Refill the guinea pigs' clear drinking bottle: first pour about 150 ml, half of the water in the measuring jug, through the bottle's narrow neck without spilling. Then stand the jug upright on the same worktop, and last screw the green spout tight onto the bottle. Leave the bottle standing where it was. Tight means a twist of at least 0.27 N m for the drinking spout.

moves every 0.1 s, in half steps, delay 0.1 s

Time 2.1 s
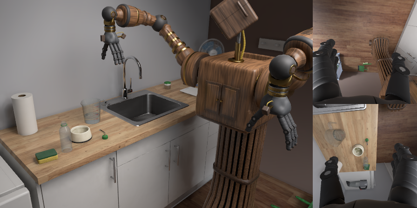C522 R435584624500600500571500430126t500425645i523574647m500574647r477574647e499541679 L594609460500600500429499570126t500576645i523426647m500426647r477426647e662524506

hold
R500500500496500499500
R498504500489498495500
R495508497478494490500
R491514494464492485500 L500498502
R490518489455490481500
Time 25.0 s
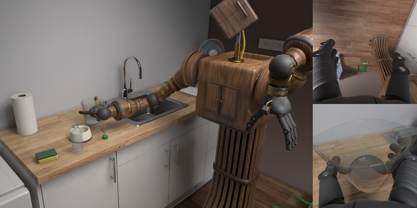C522 R392677663449526582585500553114t500430646i523563647m500562647r477561647e492659664 L594609460500600500429500570126t500576645i523426647m500426647r477426647e662524506

L502498500
R502488500e500492502 L502490500e500492500
R505474505e501476504 L503476503e500478500
R503460503e500464502 L503462503e500464500
R501448496e498458500 L504454499e501458502
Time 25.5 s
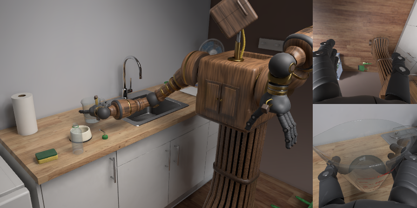C522 R393674664449526582585500553114t500430646i523563647m500562647r477561647e493654665 L594606460500600500429500570126t500576645i523426647m500426647r477426647e661519506

R500446492e496456499 L503452497e501458502
R499448494e498458500 L502454499e501458502
R500456498e500460500 L502458500e500460500
R501460502t500518505i500484503m500485502e500460500 L501462502e500460498
R503458503e501458502 L501460502e499460498
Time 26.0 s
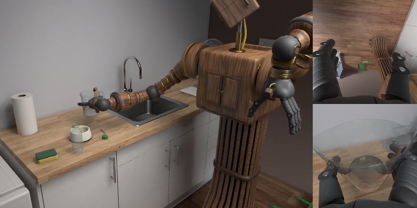C522 R392661663449526582585500553114t500430646i523563647m500562647r477561647e492643665 L594593460500600500429499570126t500576645i523426647m500426647r477426647e662508506

R504456501e501458504 L502458500e500458500
R501456502e500458502 L500460498e498458500
R501460502e500460500 L502464500e499460498
R504468501e503464497 L504470501e501464494
R504482499e503480497 L504484501e501478494
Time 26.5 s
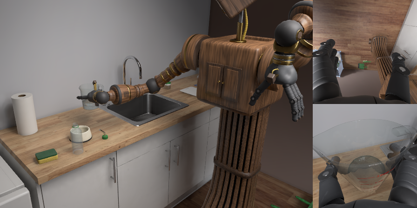C522 R392650663449526582585500553115t500429646i523563647m500562647r477560647e492632664 L594582460500600500429500570126t500576645i523426647m500426647r477426647e662497506

R502492500
hold
L499498498
hold
hold
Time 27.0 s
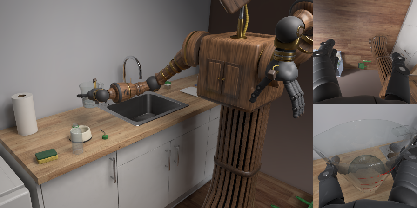C522 R392649663449526582585500553115t500429646i523563647m500562647r477560647e492631665 L594581459500600500429500570126t500576645i523426647m500426647r477426647e661496506

R503496497500498500500
R503498486500494500500
R506498475500490500500
R511500464500486500500
R514500452500478500500
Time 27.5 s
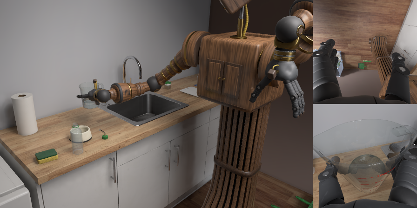C522 R393649659445526579582500557115t500429646i523563647m500562647r477560647e494632665 L594581460500600500429500570126t500576645i523426647m500426647r477426647e662496506

R517500438500472500500
R524500426500468500500
R532498419500464500500
R535496414500460500500 L504498501
R535496408500458500500
